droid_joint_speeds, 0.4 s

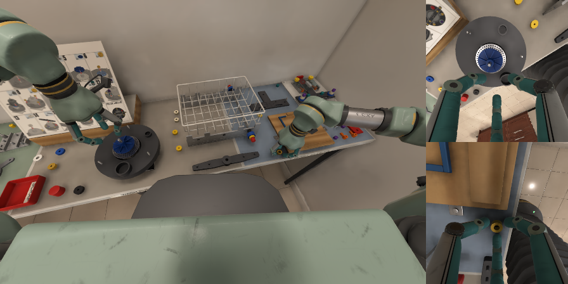R joints 80 64 -100 125 -132 92 50, 376 -304 16, 0 0 -100, -97 24 0, 31, tips 0 -24 146, 20 12 146, -20 12 146. L joints 107 66 -93 129 -116 119 -64, 359 309 209, -1 1 -100, 5 -100 -1, 45, tips 0 31 147, 26 -15 147, -26 -15 147. Torso joints 396. Base. Camera 94 -3 557, 53 -2 -85, -4 -100 0

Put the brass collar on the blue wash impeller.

[-0.01, 0.00, 0.00, 0.00, -0.01, -0.01, 0.00, 0.84, 0.000, 0.010, 0.000, -0.011, -0.006, 0.000, 0.008, -0.006, 0.000, 0.00, 0.00, 0.00, 0.00, 0.00, 0.00, 0.00, 0.68, 0.000, 0.000, 0.000, 0.000, 0.000, 0.000, 0.000, 0.000, 0.000, 0.001, 0.000, 0.000, 0.000]
